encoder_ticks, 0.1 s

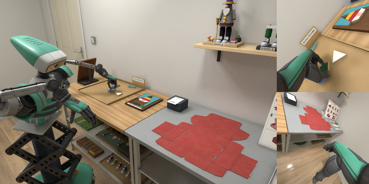R joints 47 117 -11 138 99 -61 44, 404 -290 226, 0 0 -100, 100 0 0, 96, tips 15 -12 123, 21 106 124, 4 106 125, -13 107 122, -28 104 102. L joints 78 122 -79 121 70 -45 42, 369 554 64, -2 1 -100, -87 -49 1, 11, tips 15 -28 124, 15 -65 125, 7 -44 64, -10 -41 57, -22 -41 52. Torso joints 175. Base. Camera 752 -1092 725, -8 92 -39, 100 8 -3
2581,3375,1919,3621,3173,1349,2547,96,15,-12,123,21,106,124,4,106,125,-13,107,122,-28,104,102,2933,3431,1149,3427,2848,1530,2527,11,15,-28,124,15,-65,125,7,-44,64,-10,-41,57,-22,-41,52,175,0,0,2048

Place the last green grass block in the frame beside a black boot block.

2579,3374,1918,3621,3171,1351,2548,96,15,-12,123,21,106,124,4,106,125,-13,107,122,-28,104,102,2933,3302,1198,3454,2729,1384,2740,0,16,-38,122,17,-55,122,7,-45,63,-10,-42,57,-22,-41,51,175,0,0,2048
